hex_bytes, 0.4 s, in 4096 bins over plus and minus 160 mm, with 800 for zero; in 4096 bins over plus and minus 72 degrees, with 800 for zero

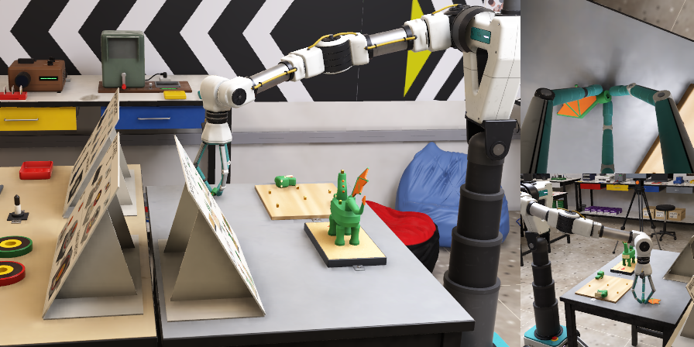R -107 693 2090, 0 100 0, 100 0 -3, 14, tips 0 -15 199, 8 5 198, -13 8 199. Base. Camera 709, 1 29 96, 100 -3 0

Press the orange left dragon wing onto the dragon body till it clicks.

802800671800800800FFF800800800800800800800800800800800800
